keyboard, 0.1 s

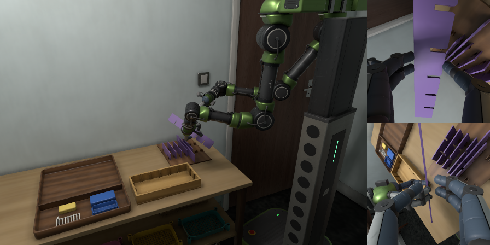R 62 546 1402, -60 74 -29, 30 55 78, 20, tips 0 -19 145, 12 18 146, -12 18 146. L 42 623 1336, 23 59 77, -60 71 -36, 45, tips 0 31 145, 12 -31 147, -12 -31 147. Base. Camera 1592, -1 39 92, 100 2 0

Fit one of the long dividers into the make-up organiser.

L> x15
